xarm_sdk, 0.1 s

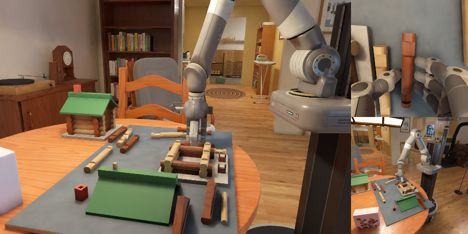R 432 -116 37, 0 0 -100, -23 -97 0, 24, tips 0 -28 175, 30 18 177, 0 19 177, -30 19 178. Base. Camera 566 832 404, -6 -96 -27, -100 5 2
arm.set_servo_cartesian([432.1, -116.4, 36.6, 179.8, 0.2, -13.5])
arm.set_gripper_position(134)
arm.move_thumb(0.0, -28.1, 175.4)
arm.move_index(30.3, 17.9, 177.3)
arm.move_middle(0.0, 19.1, 177.5)
arm.move_ring(-30.3, 19.3, 177.6)
base.move(0.0, 0.0, 0.0)

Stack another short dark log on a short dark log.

arm.set_servo_cartesian([432.1, -116.4, 36.7, 179.8, 0.2, -13.5])
arm.set_gripper_position(81)
arm.move_thumb(0.0, -25.1, 176.4)
arm.move_index(30.3, 16.9, 178.3)
arm.move_middle(0.0, 16.1, 178.5)
arm.move_ring(-30.3, 16.3, 178.6)
